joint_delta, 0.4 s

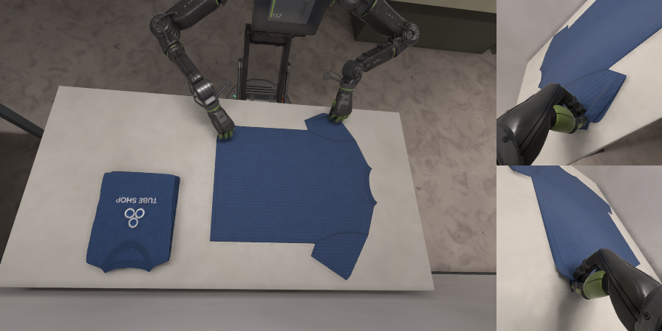R joints 48 57 -58 100 74 -51 -10, 494 -229 816, 0 1 -100, 71 70 1, 5, tips 15 37 125, 21 57 126, 4 56 126, -12 53 122, -28 55 110. L joints 28 69 -52 132 28 -69 63, 389 258 816, 0 1 -100, -100 2 0, 2, tips 15 -37 125, 21 -53 126, 4 -55 126, -12 -55 122, -28 -56 109. Torso joints 387. Base. Camera 949 -218 1740, -31 9 -95, -1 100 10

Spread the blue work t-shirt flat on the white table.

R502492498492496499500495t500505500i500490499m500490499r500494500l500494500 L503492498488502501493498t501490498i500506498m500505499r500508500l501507500 B500500500
